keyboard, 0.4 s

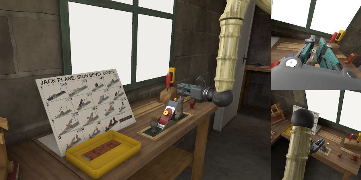R 255 253 1015, -57 5 82, 82 -1 57, 15. Base. Camera 426, 1 26 97, 100 -3 0

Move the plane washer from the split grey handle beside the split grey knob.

> a52 r13 s61 q2 x6
